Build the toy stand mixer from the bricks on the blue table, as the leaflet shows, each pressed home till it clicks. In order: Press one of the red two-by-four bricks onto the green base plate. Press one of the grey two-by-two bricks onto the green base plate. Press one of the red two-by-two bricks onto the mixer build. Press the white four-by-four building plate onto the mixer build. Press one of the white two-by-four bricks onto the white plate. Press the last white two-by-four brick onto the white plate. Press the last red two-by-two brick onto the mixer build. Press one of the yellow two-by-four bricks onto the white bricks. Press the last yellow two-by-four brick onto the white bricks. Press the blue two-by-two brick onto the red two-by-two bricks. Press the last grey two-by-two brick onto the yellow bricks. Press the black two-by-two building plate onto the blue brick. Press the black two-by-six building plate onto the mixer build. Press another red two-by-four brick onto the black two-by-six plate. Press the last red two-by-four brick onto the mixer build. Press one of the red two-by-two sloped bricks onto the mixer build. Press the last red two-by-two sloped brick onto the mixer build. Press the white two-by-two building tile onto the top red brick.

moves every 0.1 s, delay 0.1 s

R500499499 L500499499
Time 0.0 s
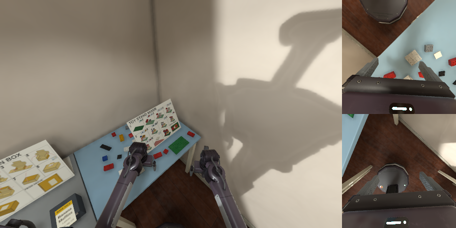C543 R547684317500600500599500489110e560629227 L464684327500600500401500511110e447629238

L505497509503498500500
L512494526508495499500
L519490544515491499500
L525487558522487500500
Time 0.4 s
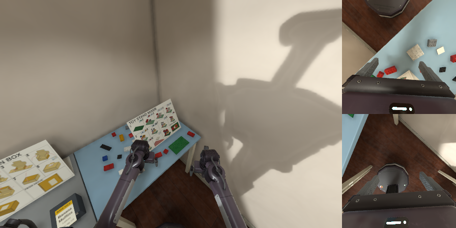C543 R548684317500600500599500489110e560629227 L468682335501600508400500505110e447629241

L527484566527485502500
L528482569529483503500
L526483566528483504500
L523483562526485505500
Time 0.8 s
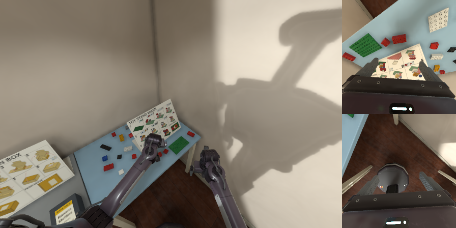C543 R547684317500600500599500489110e560629227 L480676364491589545402499481110e443627257

L519484551520489505500
L514487535513493504500
L508492519507496502500
L503496506
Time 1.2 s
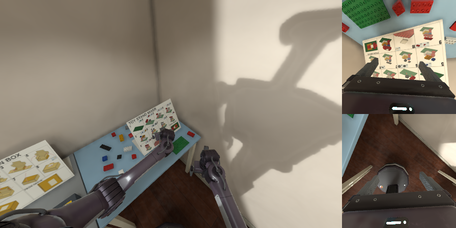C543 R547684317500600500599500489110e560629226 L486671384477574563406499467110e449619276

hold
hold
hold
hold
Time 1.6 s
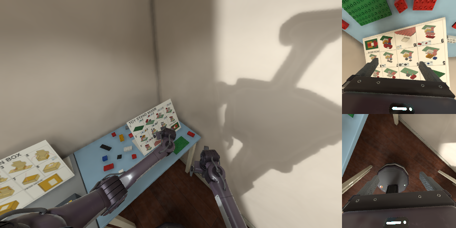C543 R547684317500600500599500489110e560629227 L487670385477573564406500466110e451618278

hold
hold
L499498498
hold
